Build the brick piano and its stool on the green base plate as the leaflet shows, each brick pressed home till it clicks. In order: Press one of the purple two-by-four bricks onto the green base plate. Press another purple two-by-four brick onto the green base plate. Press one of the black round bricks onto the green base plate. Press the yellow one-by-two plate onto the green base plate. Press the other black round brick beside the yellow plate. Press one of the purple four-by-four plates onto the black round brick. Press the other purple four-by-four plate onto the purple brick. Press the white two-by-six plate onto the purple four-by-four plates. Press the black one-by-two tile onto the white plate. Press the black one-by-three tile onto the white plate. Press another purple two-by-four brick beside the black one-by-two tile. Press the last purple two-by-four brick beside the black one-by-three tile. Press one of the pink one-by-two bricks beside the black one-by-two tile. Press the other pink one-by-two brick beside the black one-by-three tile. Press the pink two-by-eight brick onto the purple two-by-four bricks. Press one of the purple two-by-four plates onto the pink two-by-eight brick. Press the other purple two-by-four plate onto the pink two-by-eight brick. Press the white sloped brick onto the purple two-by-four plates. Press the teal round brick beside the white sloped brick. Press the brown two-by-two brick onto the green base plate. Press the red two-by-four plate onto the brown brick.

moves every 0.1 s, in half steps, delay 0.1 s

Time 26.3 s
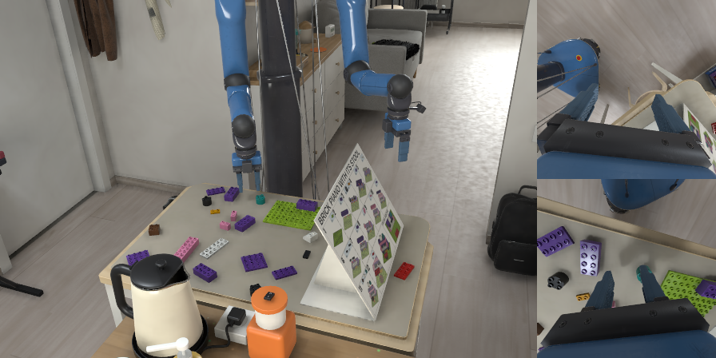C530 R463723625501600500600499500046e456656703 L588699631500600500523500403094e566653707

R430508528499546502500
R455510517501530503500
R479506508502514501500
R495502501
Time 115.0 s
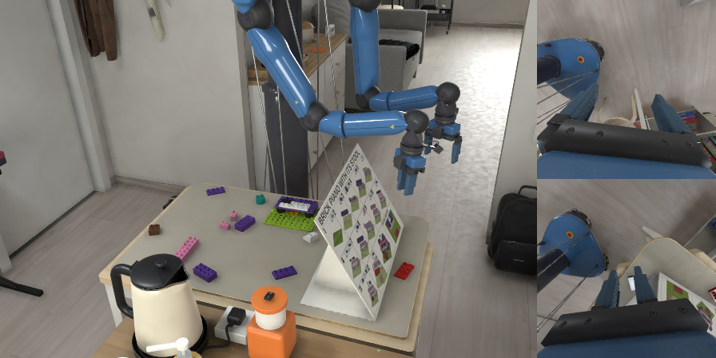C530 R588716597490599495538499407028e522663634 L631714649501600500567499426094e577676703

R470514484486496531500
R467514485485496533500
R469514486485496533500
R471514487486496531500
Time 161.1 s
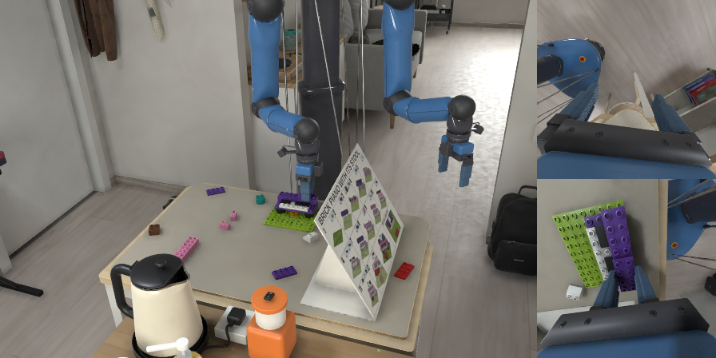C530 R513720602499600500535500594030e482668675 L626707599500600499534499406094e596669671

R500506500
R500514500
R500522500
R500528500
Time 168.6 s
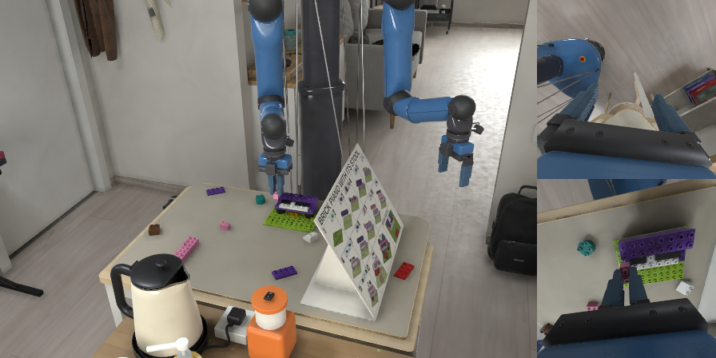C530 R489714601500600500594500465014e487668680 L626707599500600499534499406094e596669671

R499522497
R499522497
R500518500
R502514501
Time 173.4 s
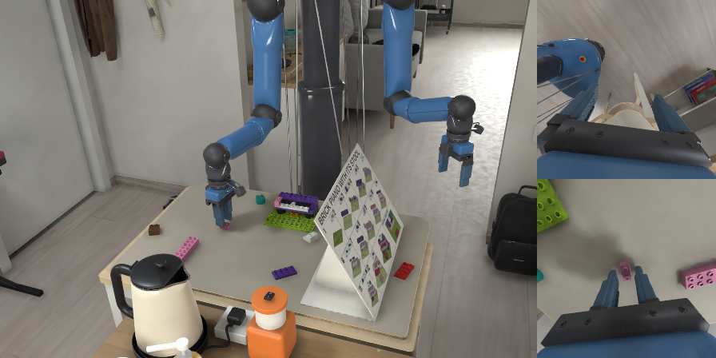C530 R446728583500600500449500414030e483669654 L626707600500600499534499406094e596669671

R500508500
R500504500
hold
hold
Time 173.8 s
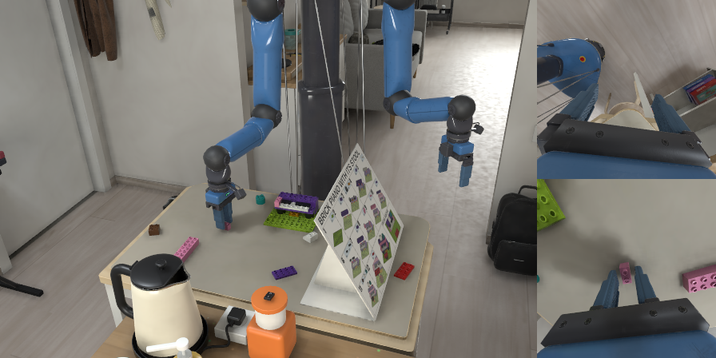C530 R446730583500600500449500414030e483669654 L626707599500600499534499406094e596669671

R500498500500498500470
hold
R500500500
hold
hold
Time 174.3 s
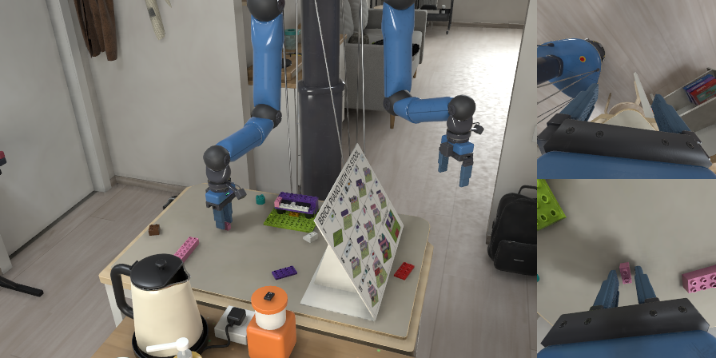C530 R446729583500600500450500413030e483669654 L626707599500600499534499406094e596669671

hold
hold
hold
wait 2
R503478502500498500500
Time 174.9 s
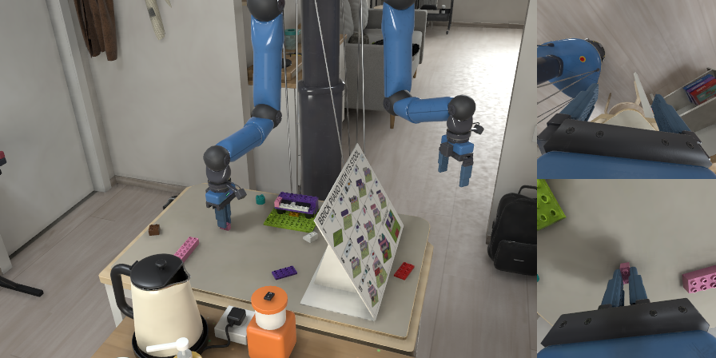C530 R446729583500600500450500413014e483669654 L626707599500600499534499406094e596669671

R511458502500494500500
R528460503500480500500
R550470507500464500500
R576476509500446500500
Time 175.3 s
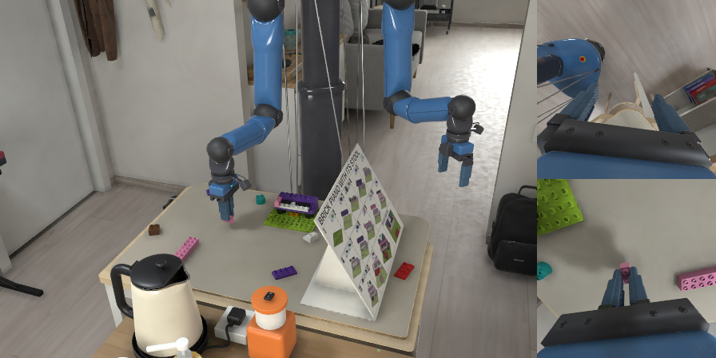C530 R451722583500600500460500408014e484669655 L626707599500600499534499406094e596669671

R599482510501430498500
R613482514501418498500
R617482515501414498500
R620482514501414498500
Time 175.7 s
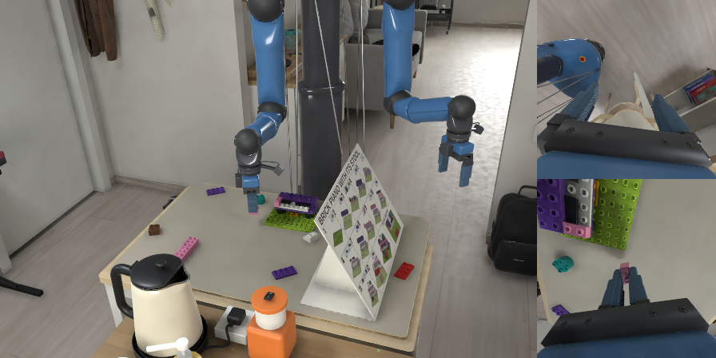C530 R473718586499600500514500401014e487669663 L626707599500600499534499406094e596669671

R620484514499414497500
R620484514499414497500
R618482513501416498500
R603484511501426498500
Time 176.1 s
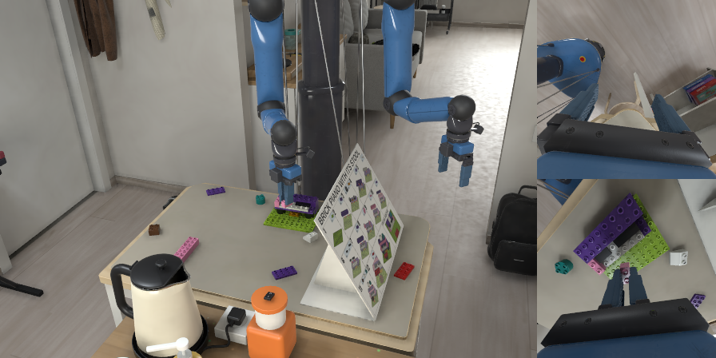C530 R499714589499600500571500430014e486669667 L626707600500600499534499406094e596669671

R584490508501440498500
R555502505501460498500
R531512502501478498500
R513510501499490497500
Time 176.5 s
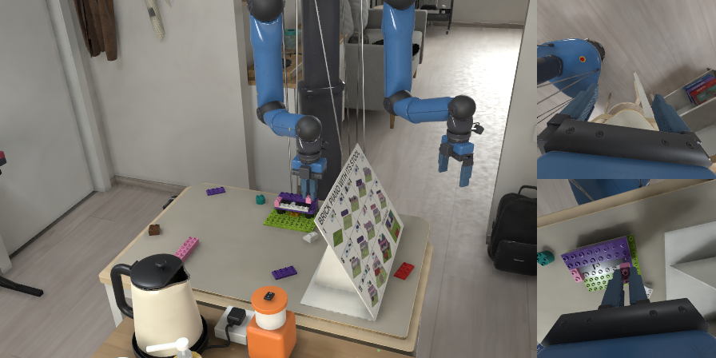C530 R515713591500600500593500462014e486669664 L626707599500600499534499406094e596669671

hold
R500500500500500500500
hold
hold
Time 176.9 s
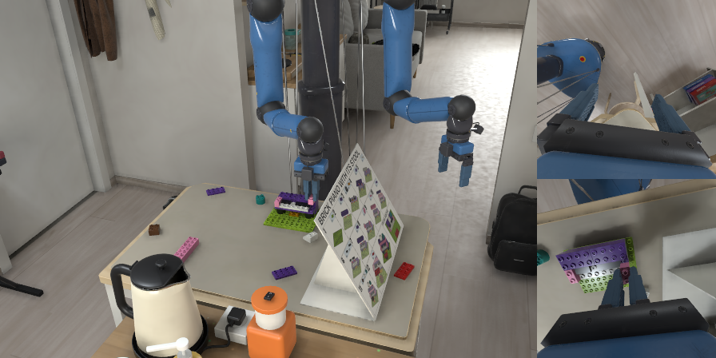C530 R516714591500600500594500465014e486669664 L626707600500600499534499406094e596669671

hold
hold
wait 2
R500510500
R500522500
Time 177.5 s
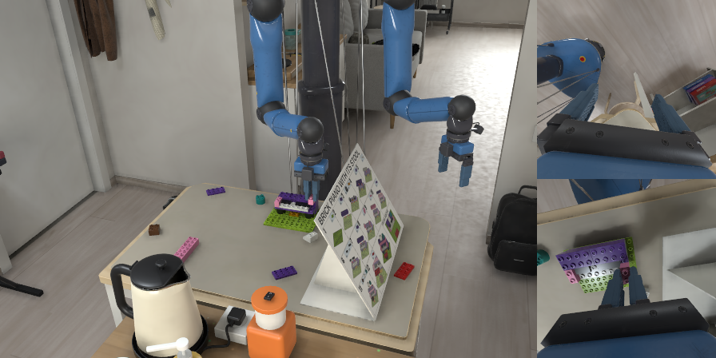C530 R516714591500600500594500465014e486669664 L626707600500600499534499406094e596669671

R500524500
R499518502
R498514503
R498510503
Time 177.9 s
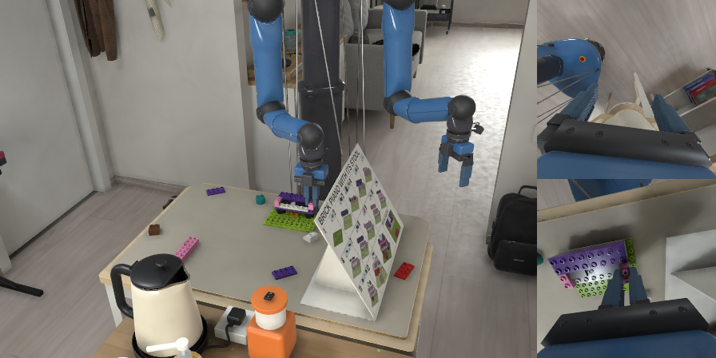C530 R516719591500600500594500465014e486669664 L626707599500600499534499406094e596669671

R499506502
R500506500
R500510500
R499514502
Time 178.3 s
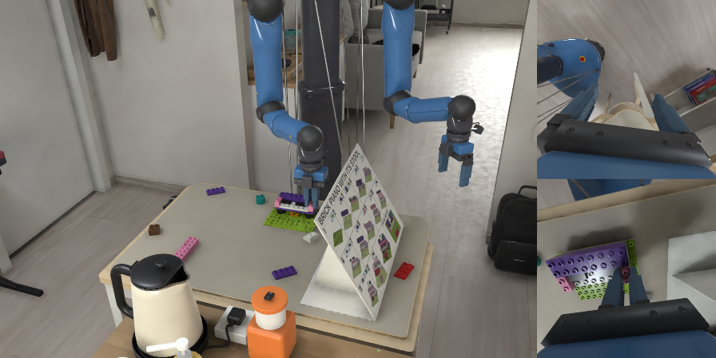C530 R515721591500600500594500465014e486669665 L626707600500600499534499406094e596669671

R499516502
R500516500
hold
hold
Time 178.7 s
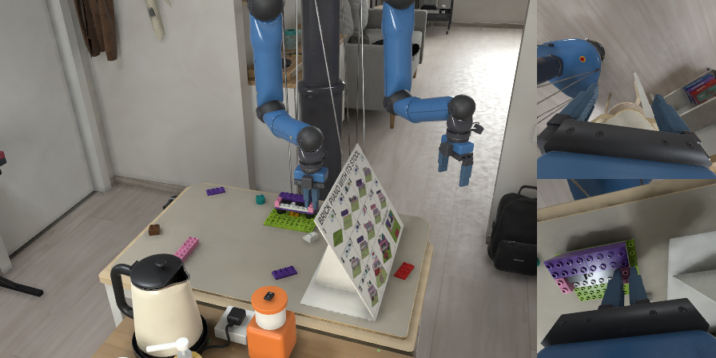C530 R515722591500600500593500465014e486669665 L626707600500600499534499406094e596669671

hold
R500508500
R500502500500500500510
R500500500500500500507
hold
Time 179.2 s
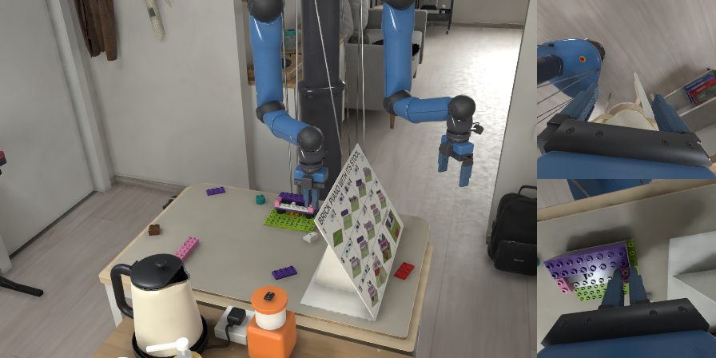C530 R515722591500600500593500464014e486669665 L626707600500600499534499406094e596669671

hold
hold
hold
hold
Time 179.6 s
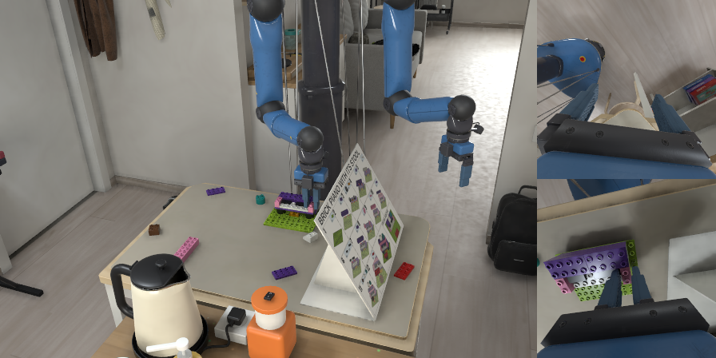C530 R515722591500600500593500464021e486669665 L626707600500600499534499406094e596669671

hold
R498480499
R492462498500500500525
R476468490
R455484482
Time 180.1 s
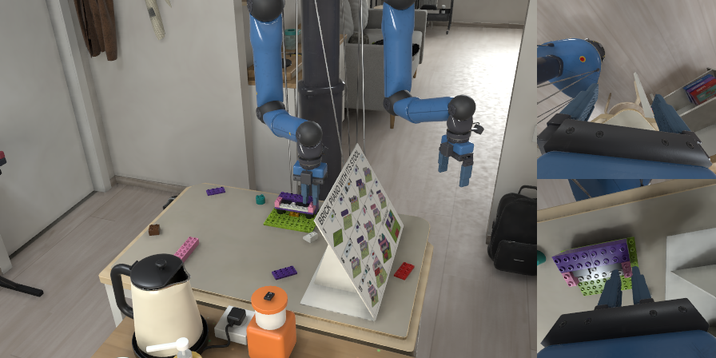C530 R514717591500600500593500464021e486669665 L626707599500600499534499406094e596669671

R427498470
R404506458
R391508453
R386510450
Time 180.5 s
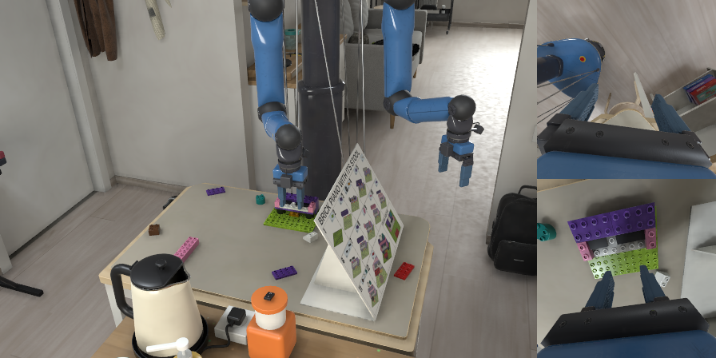C530 R497716583501600500593499464046e487669662 L626707600500600499534499406094e596669671

R383512450
R383510450
R385510451
R383512450
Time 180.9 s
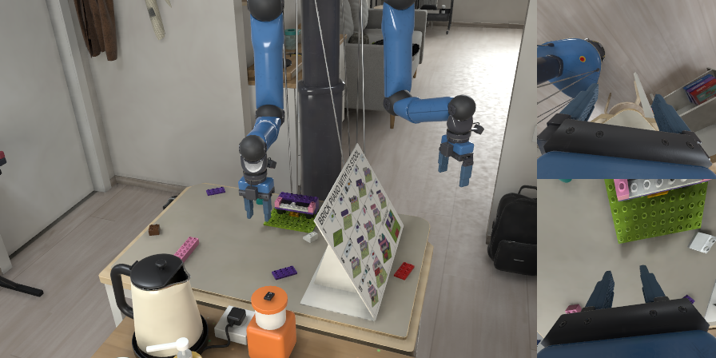C530 R471719572501600500593499464046e486669652 L626707600500600499534499406094e596669671

R381512449
R383510450
R384510449
R384510449
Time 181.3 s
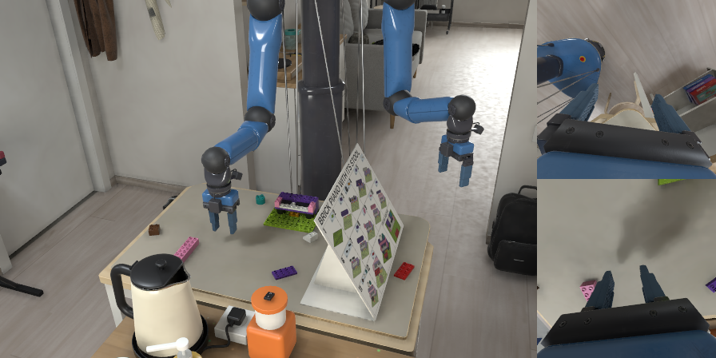C530 R446721562501600500593499464046e477665638 L626707599500600499534499406094e596669671

R389510452
R400508456
R426508467
R452508478
